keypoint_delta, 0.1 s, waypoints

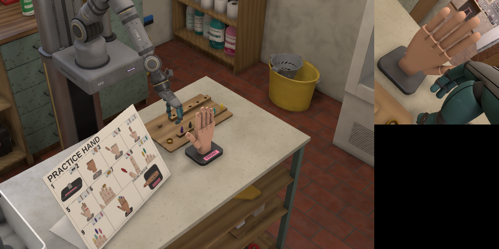R -51 1116 1402, -3 100 -3, 67 0 -74, 35, tips 13 16 104, 18 63 105, 3 63 106. Base. Camera 1251, 0 63 77, 100 0 0

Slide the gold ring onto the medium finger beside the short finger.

R478579500503501512509502505t500500500i500500500m500500499 B501500500
